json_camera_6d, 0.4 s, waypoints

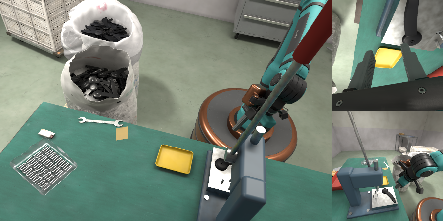R 260 80 919, -50 68 54, 32 72 -62, 41. Camera 846, 11 -67 -73
{"arm": {"position": [0.260, 0.080, 0.919], "rotation": [0.807, 0.134, 0.575, 0.321, 0.718, -0.618], "gripper": 0.041}}

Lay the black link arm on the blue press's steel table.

{"arm": {"position": [0.275, 0.026, 0.928], "rotation": [0.807, 0.133, 0.575, 0.319, 0.721, -0.615], "gripper": 0.041}}
